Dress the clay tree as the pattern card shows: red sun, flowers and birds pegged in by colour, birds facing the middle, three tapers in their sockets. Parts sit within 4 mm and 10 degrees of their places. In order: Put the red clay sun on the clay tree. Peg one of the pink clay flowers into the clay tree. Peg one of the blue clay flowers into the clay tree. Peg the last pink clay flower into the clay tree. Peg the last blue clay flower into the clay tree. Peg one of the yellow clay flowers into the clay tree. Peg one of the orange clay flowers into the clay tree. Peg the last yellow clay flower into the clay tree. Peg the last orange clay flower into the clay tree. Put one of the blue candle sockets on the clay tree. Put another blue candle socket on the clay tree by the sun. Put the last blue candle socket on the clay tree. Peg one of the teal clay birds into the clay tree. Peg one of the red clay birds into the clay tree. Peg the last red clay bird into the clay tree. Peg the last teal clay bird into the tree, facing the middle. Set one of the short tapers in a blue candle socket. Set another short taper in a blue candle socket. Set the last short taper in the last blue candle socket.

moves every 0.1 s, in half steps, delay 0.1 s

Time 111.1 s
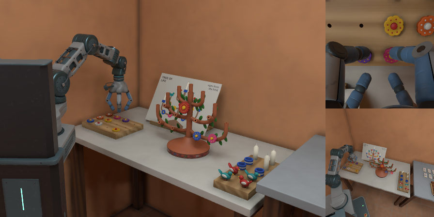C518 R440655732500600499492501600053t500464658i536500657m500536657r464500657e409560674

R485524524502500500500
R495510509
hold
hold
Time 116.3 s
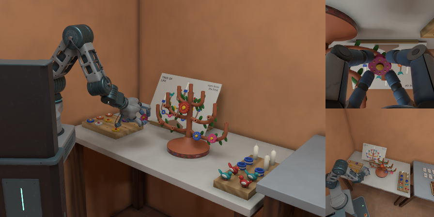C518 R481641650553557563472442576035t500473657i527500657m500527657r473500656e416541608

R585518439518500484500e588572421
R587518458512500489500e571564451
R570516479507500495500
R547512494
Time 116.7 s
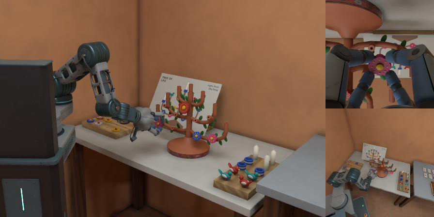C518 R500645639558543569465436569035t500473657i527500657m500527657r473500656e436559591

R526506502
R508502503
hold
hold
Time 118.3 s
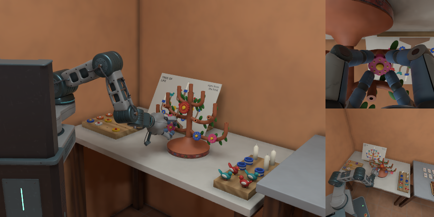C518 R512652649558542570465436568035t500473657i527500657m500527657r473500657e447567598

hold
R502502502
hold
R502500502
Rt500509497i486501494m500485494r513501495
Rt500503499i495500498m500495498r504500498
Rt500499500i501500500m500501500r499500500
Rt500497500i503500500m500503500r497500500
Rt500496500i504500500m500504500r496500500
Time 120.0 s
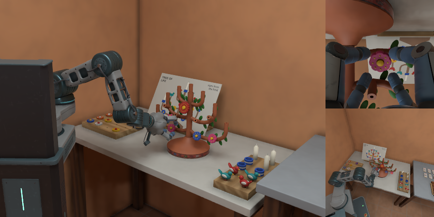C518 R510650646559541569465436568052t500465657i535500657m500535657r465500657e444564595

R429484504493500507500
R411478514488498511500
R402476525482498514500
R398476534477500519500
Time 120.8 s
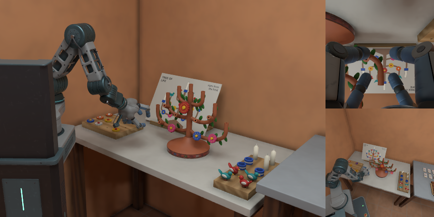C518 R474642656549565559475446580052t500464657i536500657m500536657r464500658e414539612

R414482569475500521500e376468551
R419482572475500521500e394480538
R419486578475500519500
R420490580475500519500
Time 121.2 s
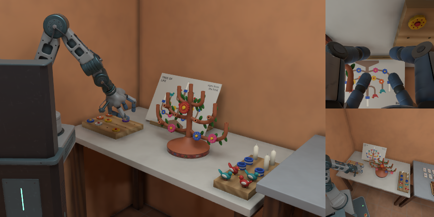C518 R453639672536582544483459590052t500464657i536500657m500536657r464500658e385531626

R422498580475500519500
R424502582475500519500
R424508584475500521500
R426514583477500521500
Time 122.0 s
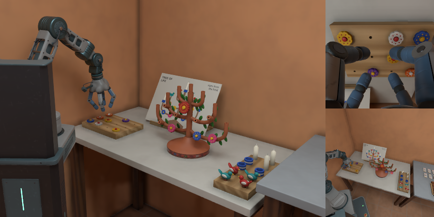C518 R419644706510599511492490599052t500464657i536500657m500536657r464500658e382540651

R431550563486498514500
R434552553490500511500
R449546535
R467536520
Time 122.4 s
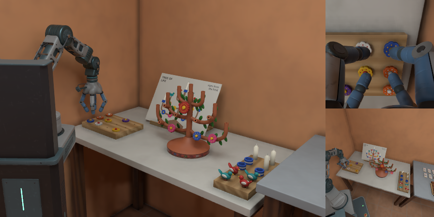C518 R405655718500600499492501600052t500464657i536500657m500536657r464500658e382549664

R483520508
hold
R502500500
hold
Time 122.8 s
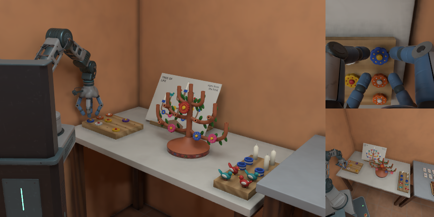C518 R402659720500600500492500600052t500464657i536500657m500536657r464500658e381550666

hold
hold
R500514500
R500528500
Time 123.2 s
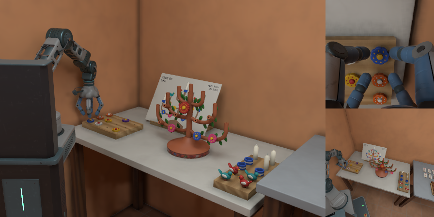C518 R402659720500600500492500600052t500464657i536500657m500536657r464500658e381551666

R502534500
R502530500
R500526500
R500520500
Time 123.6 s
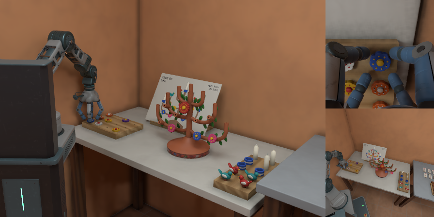C518 R402666720500600500492500600052t500464657i536500657m500536657r464500658e382554669

R500514500
R500508500
hold
Rt500499500
Rt500504500i496500500m500495500r505500500
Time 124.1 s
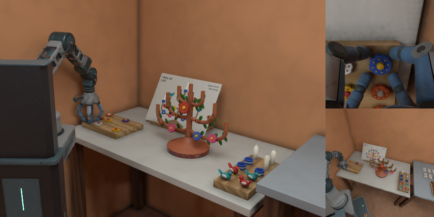C518 R402668720500600500492500600052t500464657i536500657m500536657r465500657e383555669

hold
Rt500504500i496500500
Rt500505500i496500500m500495500r505500500
Ri496500500m500495500r505500500
Rt500505500i496500500m500495500r505500500
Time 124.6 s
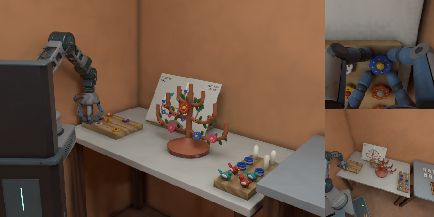C518 R402668720500600500492500600041t500470657i531500657m500530657r469500658e383555669

Rt500505500i496500500m500495500r505500500
Rt500499500i501500500m500500499r505500500
Rt500501500i499500500m500498500r501500500
Rt500505498i492500497m500491497r508500497
Rt500510496i484500494m500484494r514500494
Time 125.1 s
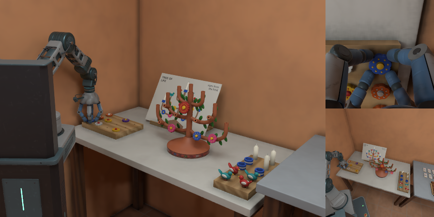C518 R402668720500600500492500600036t500472657i529500657m500527658r473500658e383555669

Rt500513494i481500491m500480491r519500491
R498502500t500512495i482500492
R498488500
R498472498r517500492
R500462500
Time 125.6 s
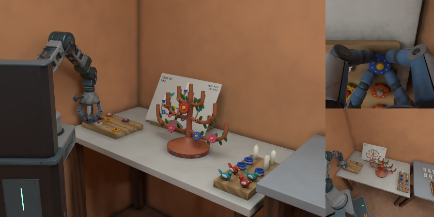C518 R402665720500600500492500600034t500473657i528500657m500527657r474500657e382553668

R502462498
R514460490500500498500
R530458476505500497500
R546454458511500491500
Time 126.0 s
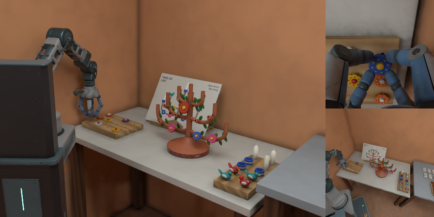C518 R405656718502600502492498600034t500473657i528500657m500527657r474500657e382548663

R559450442518500486500
R564452430523500481500
R567458423525500477500
R568464419526500475500
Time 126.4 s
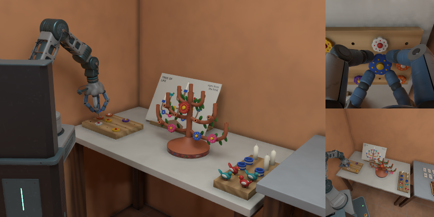C518 R417647706512598516491485598034t500473657i528500657m500527657r474500657e380539651

R566470416526500475500
R568478415525500477500
R570484415527500478500e493484436
R570488417527502478500e503498446
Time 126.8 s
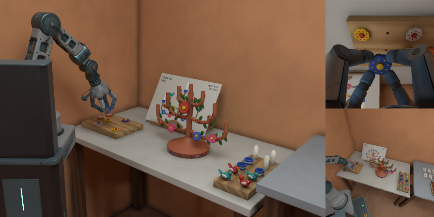C518 R434641686531587538485465593034t500473657i528500657m500527657r474500657e377531630

R570492417527500478500e521508450
R578498418527500478500e547514454
R582502421527502478500e571524451
R585504423528502476500e593536444
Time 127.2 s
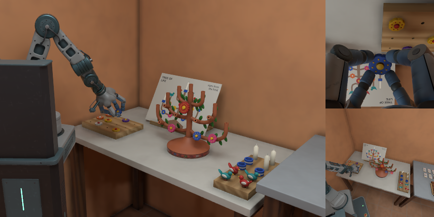C518 R450640669544572554478450584034t500473657i528500657m500527657r474500657e386534620

R589506428528500476500e604554432
R596510437528500476500e613570425
R597512445527500478500e619578426
R599512459523502481500e613572441
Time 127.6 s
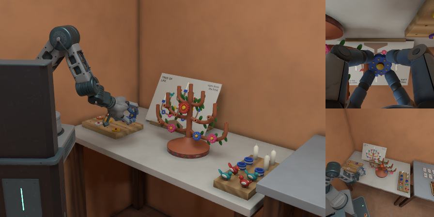C518 R470641656555551566469439573034t500473657i528500657m500527657r474500657e409547605

R595512473516500486500e603558458
R575510486509500493500e578536479
R553508497e555522494
R526504504
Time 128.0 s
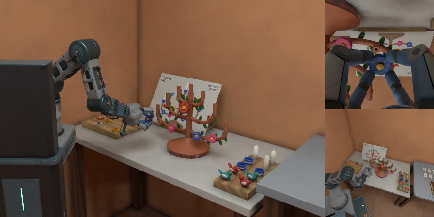C518 R486642652559542569465436569034t500473657i528500657m500527657r474500657e424555599

hold
hold
hold
R512510514502498498500
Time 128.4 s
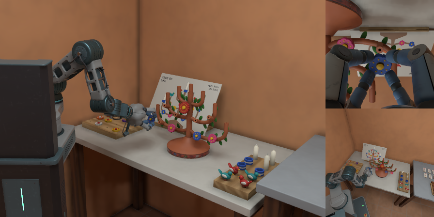C518 R488643652559542569465436569034t500473657i528500657m500527657r474500657e427555599

R521516523505498497500
R523514525
R515510520
R512508516
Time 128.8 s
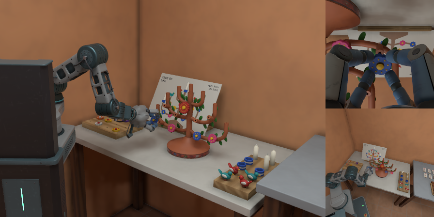C518 R492646657559540571464435567034t500473657i528500657m500527657r474500657e432560602

R512508512
R512508514
R512510514500500500500
R512510516
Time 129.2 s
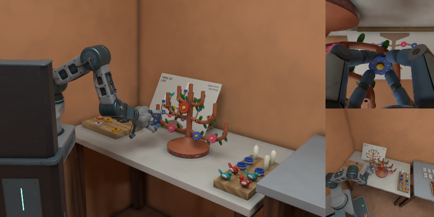C518 R495648660559540571464435567034t500473657i528500657m500527657r474500657e435562604

R512508516
R510508514
R509506511
hold
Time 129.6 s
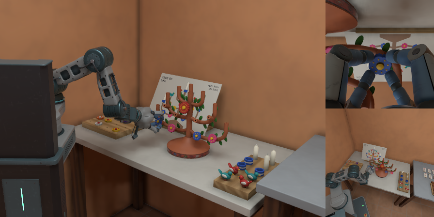C518 R497649663558540571464435567034t500473657i528500657m500527657r474500657e437564606

hold
Rt500511496m501481491
Rm501481491
Rt500508497i487500495m501486494r513500494
Rt500503499i495500498m500495498r504500498
Rt500499500i501500500m500501500r499500500
Rt500497500i503500500m500503500r497500500
Rt500496500i504500500m500504500r496500500
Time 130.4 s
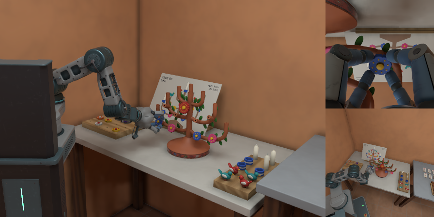C518 R497649663559540570464435567037t500472657i529500657m500528657r473500657e437563606

hold
hold
Ri501500500m500502500r498500500
R498498498t500496500i503500500m500505500r495500500
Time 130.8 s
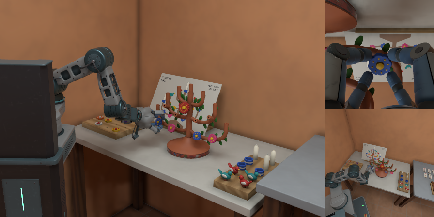C518 R497649663559540571464435567044t500469657i532500657m500531657r470500657e437564607

R488492486r495500500
R475484474
R459480476495498505500
R448482485488498511500i501500500
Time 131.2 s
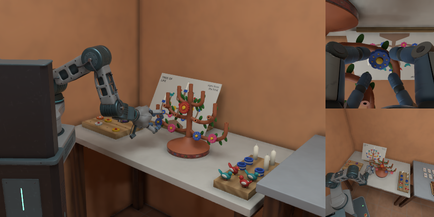C518 R492646659558542570465435568052t500465657i535500657m500536657r465500657e432559604

R442484498482500516500
R438488510475500521500
R439490518470498524500
R442490524470500524500
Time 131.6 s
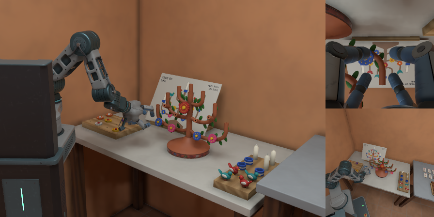C518 R481644659552557563472442576052t500465657i536500657m500536657r464500657e423548609

R444492528470500524500
R445496533470500526500
R449498535468500526500
R450500538468500524500
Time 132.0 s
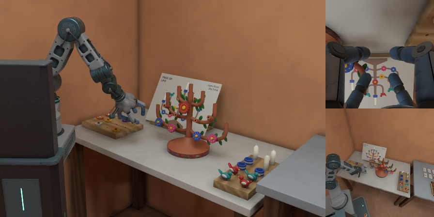C518 R468644665540577549481454587053t500465657i536500657m500536657r464500657e407535622

R452502542470500524500
R454506542470500524500
R456510542469500522500
R456516542471500522500
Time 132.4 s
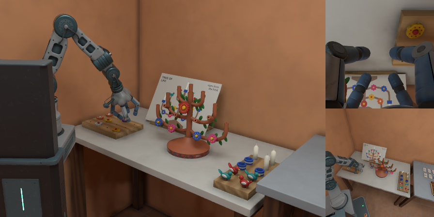C518 R458645673524592531487472595053t500465657i536500657m500536657r464500657e398533631

R458520543471500522500
R460526541470500524500
R458534539473500522500
R461540535477500519500
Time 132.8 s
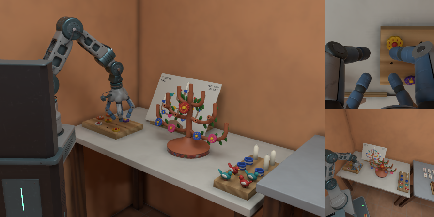C518 R447651683506600507491493599053t500465657i536500657m500536657r464500657e401538644

R468540524486500512500
R480536513493500505500
R489522505
hold
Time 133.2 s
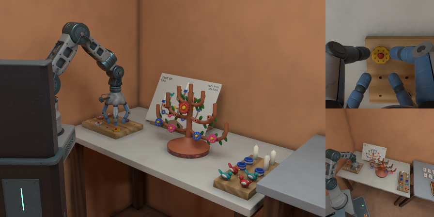C518 R442658686500600500491500600053t500465657i536500657m500536657r464500657e404543651

hold
hold
R500514502
R500528502
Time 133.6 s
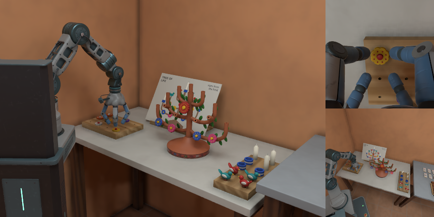C518 R442659686500600500491500600053t500465657i536500657m500536657r464500657e404543651

R500532500
R500530500
R498526500
R500520500
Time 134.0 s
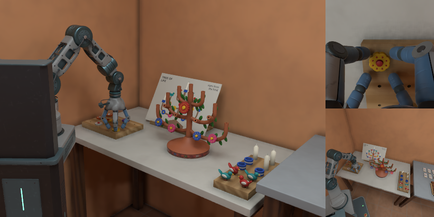C518 R442666686500600500491500600053t500465657i536500657m500536657r464500657e407546654

R500514500
R500508500
hold
hold
Rt500504500i496500500m500496500r504500500
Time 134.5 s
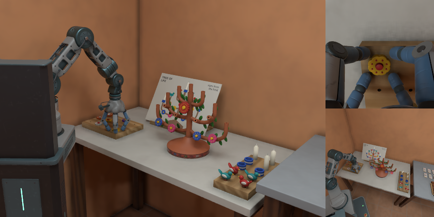C518 R442668686500600500491500600052t500465657i536500657m500536657r464500657e408547655

hold
Rm500495500r504500500
Rt500504500i496500500m500495500r504500500
Ri496500500m500495500r504500500
Rt500504500m500495500r504500500
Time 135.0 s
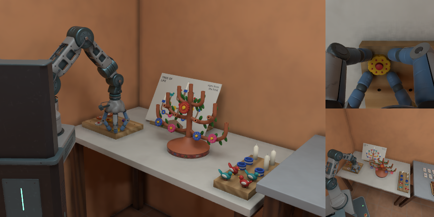C518 R442668686500600501491499600041t500470657i531500657m500531657r470500657e408547655

Rt500504500i496500500m500495500r504500500
Ri496500500m500495500r504500500
R500504498t500499500i501500500m500499500r501500500
Rt500504498i494500498m500492497r507500497
Rt500508497i487500495m500486494r514500494
Rt500512495i482500492m500481491r518500491
R500500498m500482492r517500492
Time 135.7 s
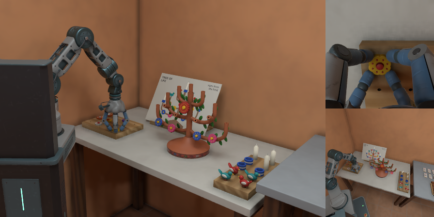C518 R442668686500600501491499600036t500473657i528500657m500528657r473500657e408547655

R500488500
R500472500
R498462500
R500460498
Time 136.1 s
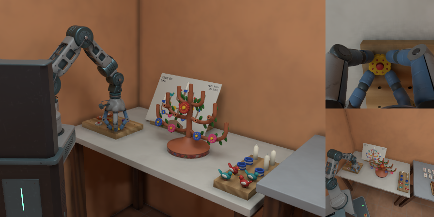C518 R442665686500600500491500600035t500473656i528500657m500527657r473500657e407546654

R514458490
R529456478502500498500
R546448460509500495500
R556438445514500490500
